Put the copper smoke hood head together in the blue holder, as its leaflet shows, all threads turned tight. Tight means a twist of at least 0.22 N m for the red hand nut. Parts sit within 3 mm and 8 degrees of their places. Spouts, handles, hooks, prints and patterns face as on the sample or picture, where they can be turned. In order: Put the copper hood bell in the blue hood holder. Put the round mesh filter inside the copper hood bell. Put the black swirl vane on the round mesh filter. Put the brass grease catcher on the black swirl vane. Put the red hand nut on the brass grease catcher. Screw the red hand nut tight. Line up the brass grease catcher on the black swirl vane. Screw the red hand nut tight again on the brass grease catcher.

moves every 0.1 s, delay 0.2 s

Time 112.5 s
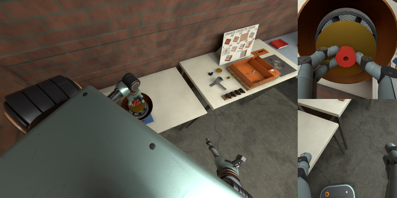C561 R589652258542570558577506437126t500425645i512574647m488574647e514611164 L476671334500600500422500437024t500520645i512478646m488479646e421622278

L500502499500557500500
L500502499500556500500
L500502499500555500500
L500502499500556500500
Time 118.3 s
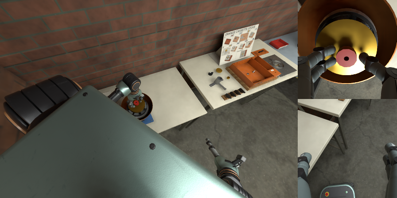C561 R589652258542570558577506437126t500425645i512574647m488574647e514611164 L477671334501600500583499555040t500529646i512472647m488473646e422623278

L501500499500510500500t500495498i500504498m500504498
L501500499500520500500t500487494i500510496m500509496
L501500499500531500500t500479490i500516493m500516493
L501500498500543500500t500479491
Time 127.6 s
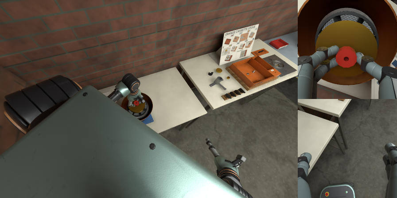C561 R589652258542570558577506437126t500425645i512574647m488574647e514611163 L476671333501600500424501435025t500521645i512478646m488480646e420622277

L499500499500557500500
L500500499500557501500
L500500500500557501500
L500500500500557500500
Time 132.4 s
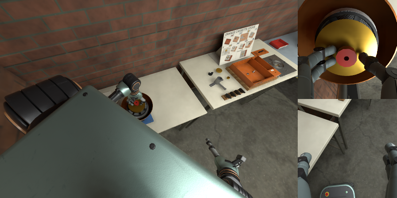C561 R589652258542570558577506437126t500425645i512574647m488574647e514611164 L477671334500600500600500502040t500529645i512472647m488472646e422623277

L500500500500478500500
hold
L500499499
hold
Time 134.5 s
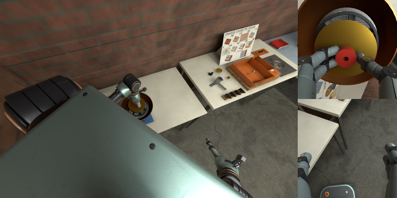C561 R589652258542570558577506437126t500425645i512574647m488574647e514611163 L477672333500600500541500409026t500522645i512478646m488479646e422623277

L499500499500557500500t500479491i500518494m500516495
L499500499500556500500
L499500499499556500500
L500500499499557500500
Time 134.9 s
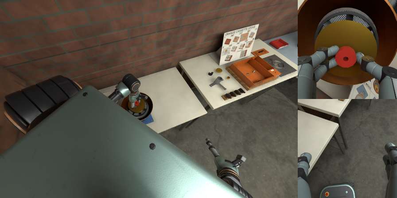C561 R589652258542570558577506437126t500425645i512574647m488574647e514611163 L477672333500600500458501409025t500521645i512478646m488479646e421623277

L500500499500557500500
L500500499500557500500
L500500499500557500500
L500500499500557500500
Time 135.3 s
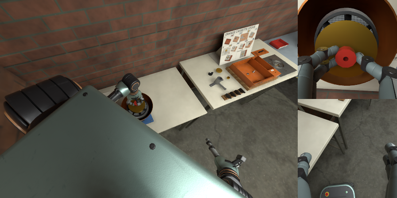C561 R589652258542570558577506437126t500425645i512574647m488574647e514611163 L476672334501600500404501471025t500521645i512478646m488479646e420622278

L500500499500558500500
L500500500500557500500
L500500500501556500500
L500500499501556500500
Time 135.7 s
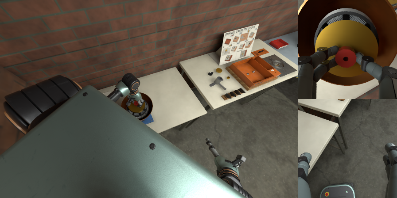C561 R589652258542570558577506437126t500425645i512574647m488574647e514611163 L476672334501600500415501553025t500521645i512478646m488479646e420622278

L501500498500557501500
L501500499500558501500
L501500499500557500500
L500500499501550500500
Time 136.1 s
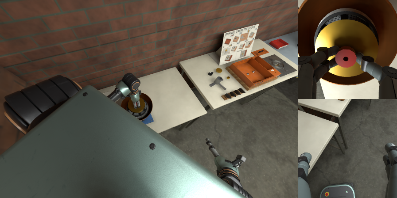C561 R589652258541570558577506437126t500425645i512574647m488574647e514611163 L477672334500600500482500598025t500521645i512478646m488479646e421623278

L499500498501539500500
L499500498500525500500
hold
hold
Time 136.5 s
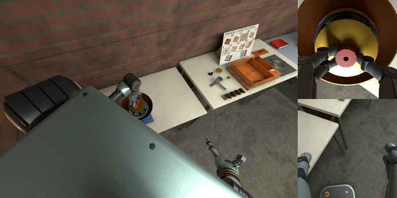C561 R589652258541570558577506437126t500425645i512574647m488574647e514611163 L477672334500600500552500585025t500521645i512478646m488479646e422623277

L499500499500498500500t500482493i500515495m500513496
L499499499500495500500t500492498i500506499m500505499
L499499499500489500500t500501500i500499500m500499500
L499499500501482500500t500501500i500498500m500498500
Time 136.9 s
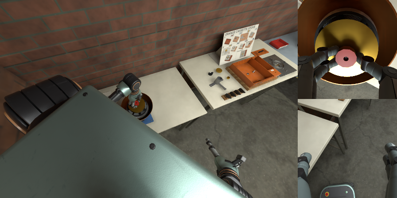C561 R589652258541570558577506437126t500425645i512574647m488574647e514611163 L477672334500600499559500581025t500522645i512478646m488479646e422623278

L499499500501471500500t500502500i500497500m500497500
L499499499500460500500t500503500i500496500m500496500
L499499499500451500500
L499499500500447500500t500503500
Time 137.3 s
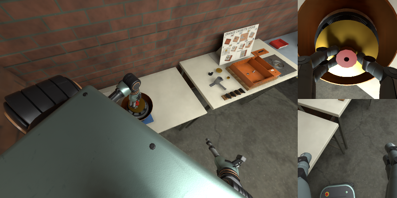C561 R589652258542570558577506437126t500425645i512574647m488574647e514611164 L477672334500600500535500594031t500525645i512476646m488476646e422623278

L499499500500446500500i500498500m500498500
L499499499500445500500t500502500
L500499498500444500500
L500499498500444500500m500499500
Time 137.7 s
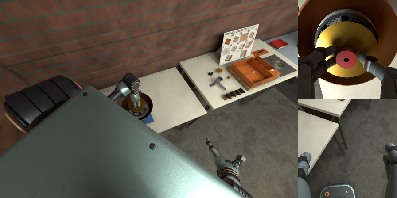C561 R589652258542570558577506437126t500425645i512574647m488574647e514611164 L476672334500600500461500592037t500528645i512473646m488474646e421623278

L500499498499444500500
L500499498500444500500
L500500498500444500500
L500500498500445500500
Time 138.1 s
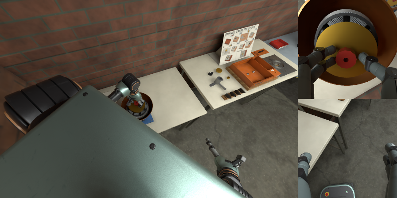C561 R589652258542570558577506437126t500425645i512574647m488574647e514611164 L476672334500600500405500532039t500529645i512472646m488472646e421622278

L500499499500445500500
L501499498500444500500
L501499498500445500500
L501500499500444500500
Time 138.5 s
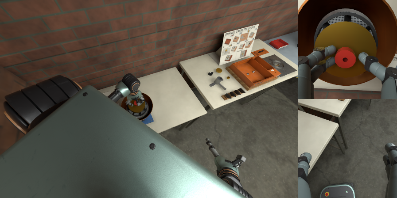C561 R589652258542570558577506437126t500425645i512574647m488574647e514611164 L476672333500600500413500451040t500529645i512472646m488472646e421623277

L501500499500444500500
L501499499500444500500
L501499499500445500500
L501499500500444500500
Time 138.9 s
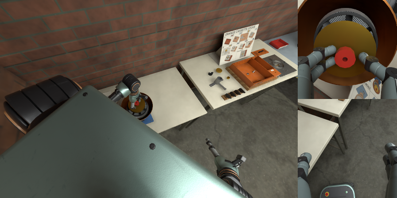C561 R589652258542570558577506437126t500425645i512574647m488574647e514611164 L477672333500600500478500402040t500529645i512472646m488472646e421623277

L501499500500443500500
L501499500500445500500
L501499500500453500500
L501499500500463500500
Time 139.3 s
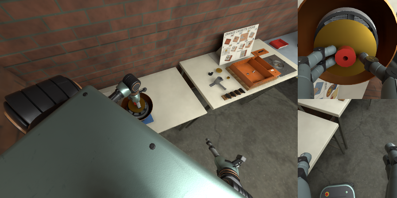C561 R589652258542570558577506437126t500425645i512574647m488574647e514611164 L477672333500600500557500418040t500529645i512472646m488472646e422623277

L501500500500478500500
hold
hold
hold
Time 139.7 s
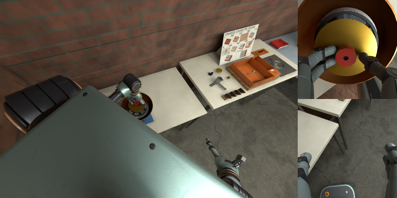C561 R589652258542570558577506437126t500425645i512574647m488574647e514611164 L477672333500600500592500460040t500529645i512472646m488472646e422623277

L500499499500501500500t500492500i500508500m500508500
L500499499500502500500t500488500i500511500m500511500
L500499499500505500500t500488500i500511500m500511500
L500499499500510500500t500498498i500502499m500501499
L500500499500520500500t500490495i500508497m500507497
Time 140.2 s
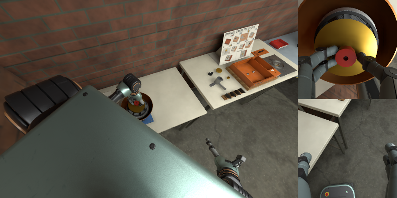C561 R589652258542570558577506437126t500425645i512574647m488574647e514611164 L477672333500600500591500459029t500523646i512476647m488477647e422623277

L500500499500531500500t500481491i500515494m500513494
L500499499500544500500t500480491i500516494m500514494
L500499498500553500500t500478491i500518494m500517494
L500499498500557499500
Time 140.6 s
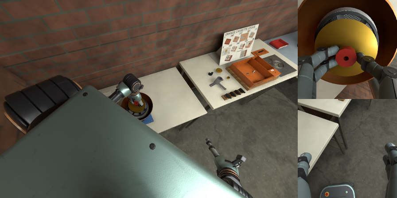C561 R589652258542570558577506437126t500425645i512574647m488574647e514611163 L477672333500600500576500435026t500522645i512478646m488478646e422623277

L500499498500557499500t500479492
L499499499500557500500
L499500499500557500500
L499500499500558500500
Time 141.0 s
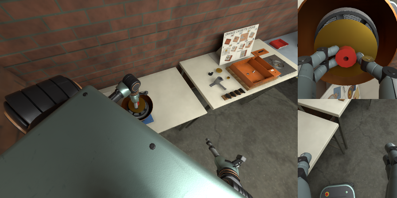C561 R589652258542570558577506437126t500425645i512574647m488574647e515611163 L477672333501600500503500400026t500521645i512478646m488478646e422623277

L499500499500558500500
L499500499500559500500
L500500499500557500500
L500500500500557500500
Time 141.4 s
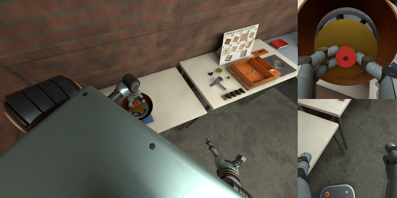C561 R589652258542570558577506437126t500425645i512574647m488574647e514611163 L476672333501600500427500432026t500521645i512478646m488478646e420622277

L500500500500556500500
L500500499500548500500
L500500499500536500500
L500500499501531500500
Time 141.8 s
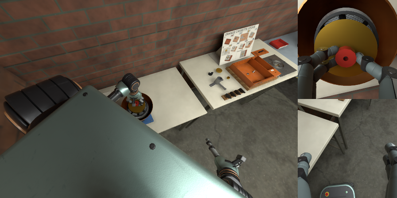C561 R589652258542570558577506437126t500425645i512574647m488574647e514611163 L476672334501600500400501510026t500521645i512478646m488478646e421622278

L500500499501529500500
L499500499500523500500
L499500499500515500500
L499500499500511500500
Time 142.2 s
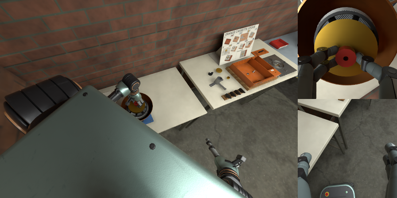C561 R589652258541570558577506437126t500425645i512574647m488574647e514611164 L476672334501600500417500555026t500521645i512478646m488479646e421623278

L499500499500510500500
L499500499500510500500
L499500499500510500500
L500499499500499500500
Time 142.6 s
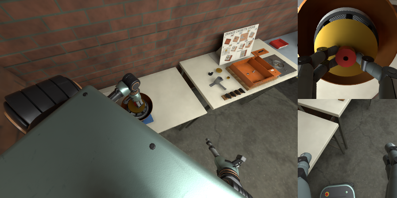C561 R589652258541570558577506437126t500425645i512574647m488574647e514611163 L476672334501600500428501570025t500521645i512478646m488479646e421623278

hold
hold
L499499499
hold
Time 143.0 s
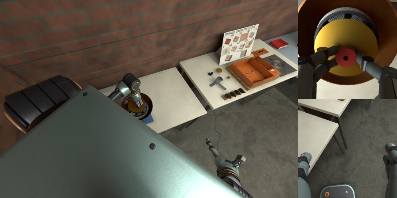C561 R589652258541570558577506437126t500425645i512574647m488574647e514611163 L477672334501600500430501572025t500521645i512478646m488479646e421623278

Lt500483493i500515495m500512496
L499500499t500493498i500506499m500505499
Lt500501500i500499500m500499500
Lt500502500i500498500m500498500
L499499499t500503500i500497500m500497500
L500496499t500504500i500496500m500497500
L500491499t500512500i500489500m500489500
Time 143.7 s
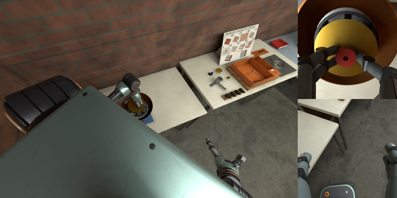C561 R589652258541570558577506437126t500425645i512574647m488574647e514611164 L476672334501600500430501572030t500523645i512476646m488476646e421623278

L500483500500499500500t500519500i500482500m500481500
L500476500500498500500t500524500i500477500m500476500
L501474500500495500500t500524500i500474500m500473500
L501476499500491500500t500522500i500479500m500478500
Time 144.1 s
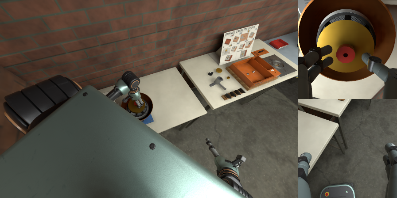C561 R589652258542570558577506437126t500425645i512574647m488574647e514611164 L476667334501600499430501571059t500539645i512462647m488462647e420622280

L500478499500489500500t500514500
L500479499500489500500
L500484500500492500500
L500490500500495500500
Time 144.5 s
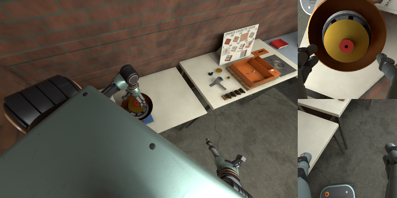C561 R589652258542570558577506437126t500425645i512574647m488574647e514611164 L476657334501600500421501561108t500563646i512438647m488438647e417619285

L500495499
hold
hold
hold
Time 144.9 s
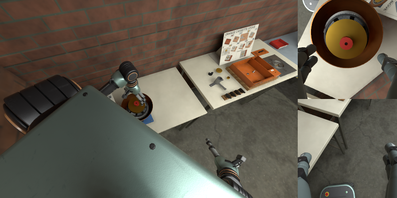C561 R589652258542570558577506437126t500425645i512574647m488574647e514611163 L477653334501600500417501556110t500564646i512437647m488437647e415617289

L500503499500501500500t500491500i500506500m500507500
L501507499500503500500t500487500i500511500m500511500
L501512499500504500500i500511500m500511500
L500514500500505500500t500494500i500511500m500511500
L501515499500506500500t500496500i500511500m500511500
